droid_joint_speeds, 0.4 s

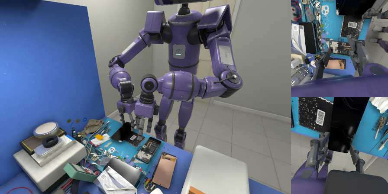R joints 46 45 -49 100 -128 85 -131, 471 -136 31, 0 3 -100, 9 -100 -3, 75. L joints 62 34 -52 92 -130 88 -12, 565 24 112, 16 -6 -99, -94 -32 -13, 60. Torso joints 514. Camera 980 297 563, -76 -46 -46, -52 85 0

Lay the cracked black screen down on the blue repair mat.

[-0.20, 0.22, 0.09, 0.10, 0.07, -0.18, -0.02, 0.49, -0.42, 0.59, 0.10, 1.15, -0.49, -0.12, 0.41, 0.53, 0.000]
